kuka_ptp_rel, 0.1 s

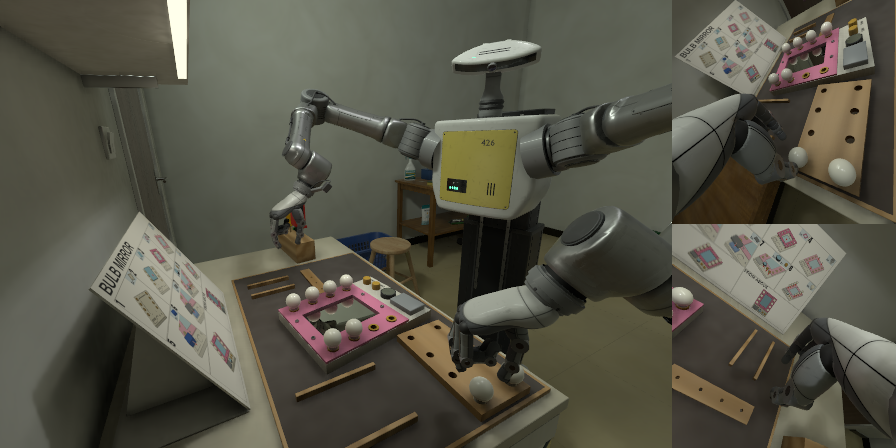R joints 105 75 -115 114 -120 53 -92, 592 -302 120, 0 0 -100, 97 -24 0, 25, tips 14 22 134, 16 79 135, 7 47 80, -11 43 71. L joints 101 73 -137 100 -5 20 91, 613 287 83, 0 0 -100, -52 85 0, 24, tips 14 -23 135, 16 -79 135, 7 -47 80, -11 -44 71. Torso joints 684. Base. Camera 1000 444 426, -59 -75 -29, -77 63 -5

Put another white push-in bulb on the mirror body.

R: GRIP(25.4)
L: PTP_REL {A1 -1.82, A2 -0.33, A3 1.06, A4 -0.34, A5 0.29, A6 -0.66, A7 -0.90}
